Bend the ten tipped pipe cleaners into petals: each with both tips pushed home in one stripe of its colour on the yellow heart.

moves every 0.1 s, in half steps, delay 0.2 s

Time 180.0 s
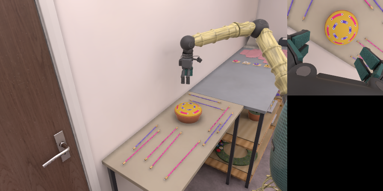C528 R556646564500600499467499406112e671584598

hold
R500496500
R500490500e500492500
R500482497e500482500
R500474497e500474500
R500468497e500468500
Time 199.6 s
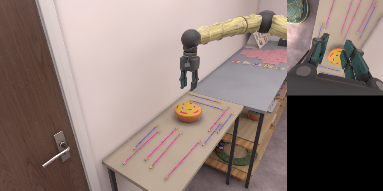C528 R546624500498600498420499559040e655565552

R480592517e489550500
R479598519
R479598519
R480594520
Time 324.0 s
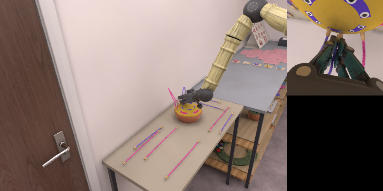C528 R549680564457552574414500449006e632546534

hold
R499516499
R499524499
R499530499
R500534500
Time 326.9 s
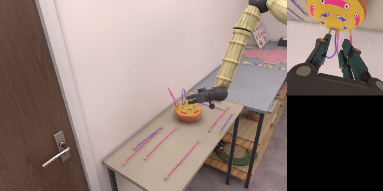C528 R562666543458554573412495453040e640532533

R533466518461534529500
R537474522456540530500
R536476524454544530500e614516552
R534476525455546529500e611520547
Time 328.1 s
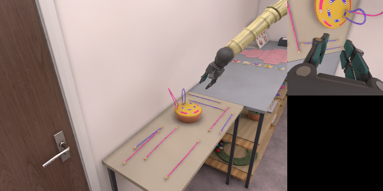C528 R586648556476589540451454574040e702538555

R553540535466560509500
R560558539469562506500
R563566542472564503500
R563572539472564500500
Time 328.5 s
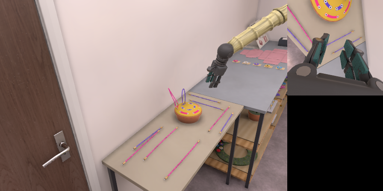C528 R600658564486596523502477597040e714547558

R557574536473564499500
R551578533475562497500
R538584526479554496500
R524588518484544496500
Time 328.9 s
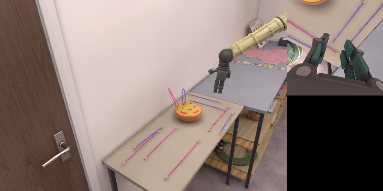C528 R612675572494600507548496588040e719557560

R510584507490528496500e472540509
R501576501496516499500
R499554499500508500500
R500532497
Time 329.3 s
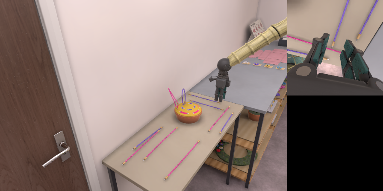C528 R614692574497600501564501577040e714565562

R499512499
hold
R500498500
hold
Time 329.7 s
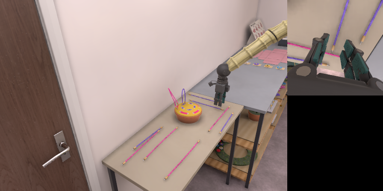C528 R615696574498600502564500576040e711567562

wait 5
R501514499500498500490
R503530497500498500480
R501538499501498499500
R500538497
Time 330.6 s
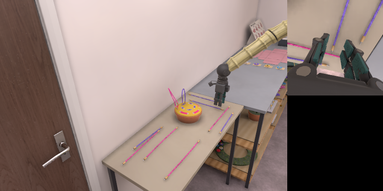C528 R615699574498600501564500577030e710568562

R500532497
R500522500
R501514499
R500508497
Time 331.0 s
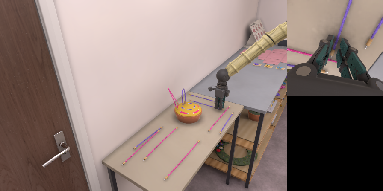C528 R615706574498600502563500578020e707571563

hold
R501508499500500500490
R501508499500500500490
R501508499500500500491
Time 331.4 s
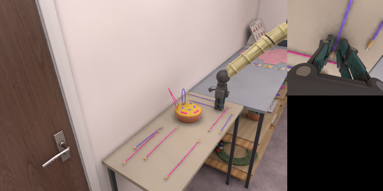C528 R615707574498600502563500578019e706571563

R500506500500500500495
hold
hold
hold
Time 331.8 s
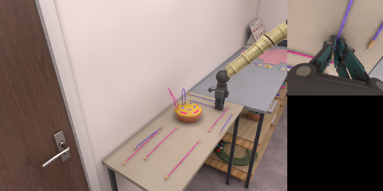C528 R615707574499600501563500578007e706571563

hold
R503482497497494503500
R504458496493488507500
R504438493487482513500
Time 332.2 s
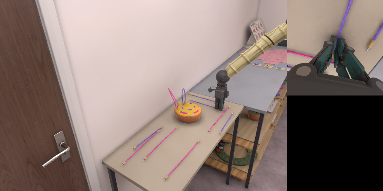C528 R615707574499600501563500578007e708571563

R506430491482478519500
R508424491476482527500
R510420493476490536500
R506414494482504547500
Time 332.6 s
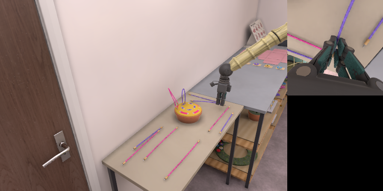C528 R616691572484598487549519585007e725571561

R498412490488520552500
R486416480498528551500
R473424473508530547500
R467442473512524537500
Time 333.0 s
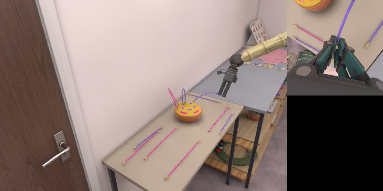C528 R617675571453587482546541579007e752576554

R469458475512518525500
R470466476512516520500
R473468479512516520500
R476470479512516517500
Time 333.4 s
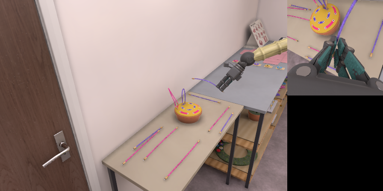C528 R609662565431572501549545575007e760578551

R477470478513514515500
R474472478514514514500
R476472479516514513500e496520504
R476472482516514513500e490524507
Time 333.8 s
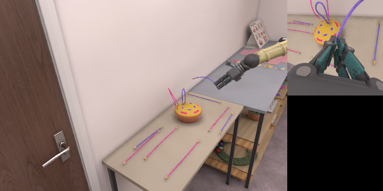C528 R604656561424563516552544573007e761579551

R476472482516516513500
R467470473524522512500
R457464464531526514500
R450468460533528512500
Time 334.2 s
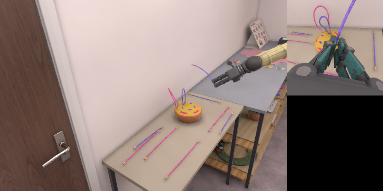C528 R599651557422555531557539572007e755583553

R447482460533530510500
R446496458535532507500
R444510457535532504500e336544527
R442526457533530501500e339572513
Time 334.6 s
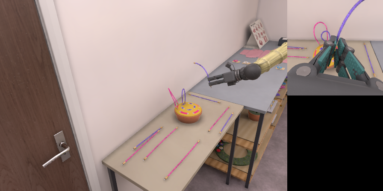C528 R588646549428538559569527567007e729586561

R442536457531530497500e346598497
R442542457530532495500e351616480
R439548457530532495500e362632463
R434554455530534495500e365642444
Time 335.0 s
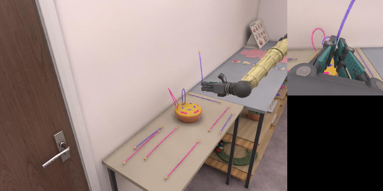C528 R576651540444521580583512555007e696606561

R430558457528538497500e372648425
R432562472523536497500e386620422
R436564494517530500500e417602425
R451556519510522501500e460590438
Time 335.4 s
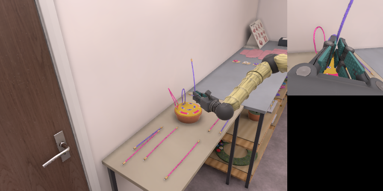C528 R561663531468504595595501532007e669635547

R468548536504514499500e487558462
R481534540
R489520531
R496510518
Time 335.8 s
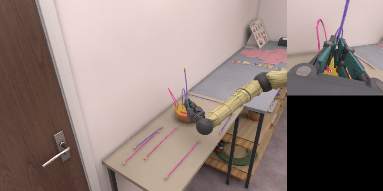C528 R552674536483497598598500517007e663648538

R499504507
hold
R500500500
hold
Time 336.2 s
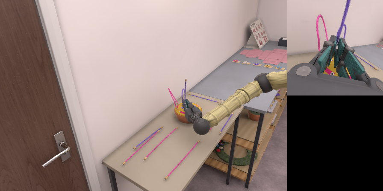C528 R551676540482498598598499518007e663648538

hold
R495504523
R491508547500502500500
R489512554
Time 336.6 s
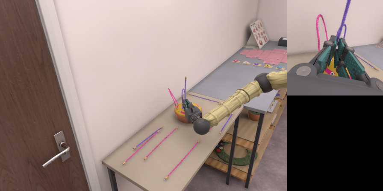C528 R550676540482498598598499518007e664648538

R489514548
R493514533
R497512517
R499510504
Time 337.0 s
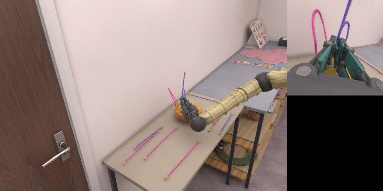C528 R548679552483497599599499517007e664647539

R500506500
R500506497
R500508500
R500512500
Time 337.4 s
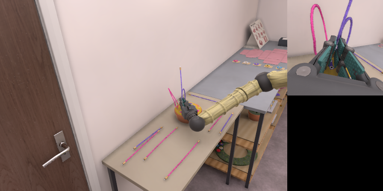C528 R548681553483498598599499517007e665647539

R500514500499500501500
hold
hold
R500508500499500499500
